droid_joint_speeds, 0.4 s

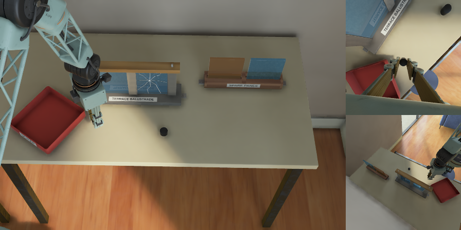R joints 23 40 125 1 16 -145, 600 -244 80, 0 0 -100, -86 -51 0, 28. Torso joints 161. Camera -313 -532 1614, 52 0 -85, 2 -100 1

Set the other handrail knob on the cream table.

[0.01, 0.17, 0.05, -0.02, -0.23, 0.11, 0.87, 0.000]
